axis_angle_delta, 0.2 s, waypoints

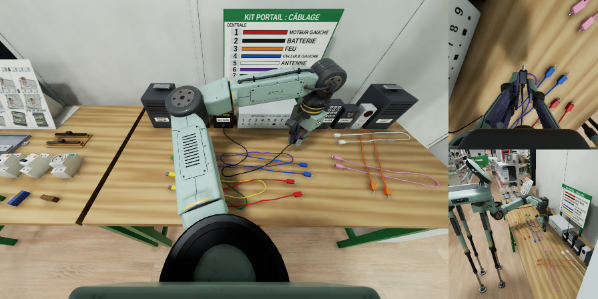R 630 -277 89, 5 -8 -100, -87 -50 0, 14. Base. Head 0 50. Camera 233 0 510, 64 0 -77, 0 -100 0

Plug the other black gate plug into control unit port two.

position: 2.0 4.4 2.0; rotation: 0.00 0.01 1.00 14.7; gripper: 0.0
